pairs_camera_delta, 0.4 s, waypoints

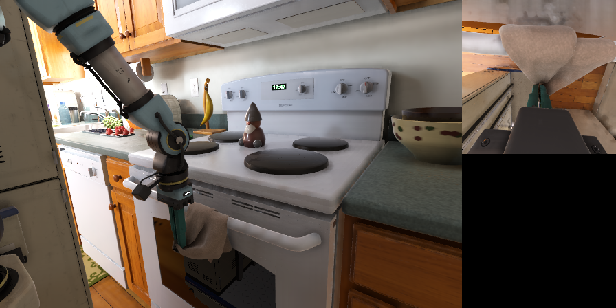R -119 202 564, 5 97 24, 77 12 -62, 3. Camera 1118, -5 -97 -24

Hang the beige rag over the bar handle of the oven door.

position x=+9 y=+23 z=+15 rotation rx=+0.1 ry=+0.1 rz=-0.2 grip=+2
